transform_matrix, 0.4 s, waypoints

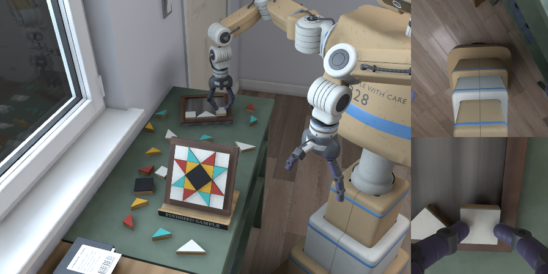R 73 -628 877, 0 0 -100, -78 63 0, 23, tips 0 -18 146, 0 22 147. L 347 -11 1073, 0 0 -100, 0 -100 0, 126, tips 0 75 146, 0 -74 147. Base. Camera 985 342 1730, -52 -61 -60, -75 66 -3
right matrix: -0.625 -0.780 0.000 0.073 -0.780 0.625 -0.002 -0.628 0.001 -0.002 -1.000 0.877; gripper: 0.023; thumb: 0.000 -0.018 0.146; index: 0.000 0.022 0.147
left matrix: 1.000 0.000 -0.001 0.347 0.000 -1.000 0.001 -0.011 -0.001 -0.001 -1.000 1.073; gripper: 0.126; thumb: 0.000 0.075 0.146; index: 0.000 -0.074 0.147
base: 0.000 0.000 0.000

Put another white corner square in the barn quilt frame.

right matrix: -0.626 -0.780 0.002 0.074 -0.780 0.626 -0.003 -0.625 0.001 -0.003 -1.000 0.868; gripper: 0.009; thumb: 0.000 -0.004 0.140; index: 0.000 0.002 0.139
left matrix: 1.000 0.000 0.000 0.347 0.000 -1.000 0.000 -0.011 0.000 0.000 -1.000 1.073
